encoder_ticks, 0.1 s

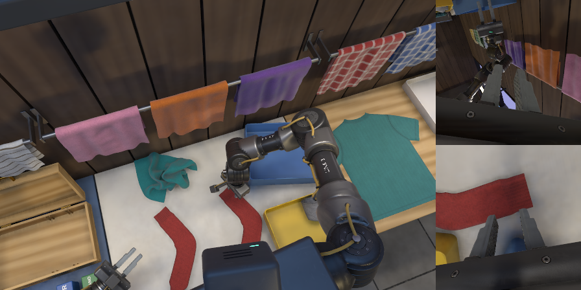R joints 68 26 -110 99 -62 -23 55, 415 -186 74, -1 2 -100, 96 27 -1, 32. L joints -21 23 14 101 -71 27 161, 316 211 189, 42 -91 0, 83 39 39, 19. Torso joints 880. Camera 111 17 1284, 38 -17 -91, -39 -92 0
2819,2345,796,3173,1339,1785,2672,32,1805,2312,2203,3200,1243,2355,3875,19,880

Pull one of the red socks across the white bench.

2788,2314,798,3117,1355,1767,2694,32,1805,2312,2203,3199,1243,2356,3874,19,880
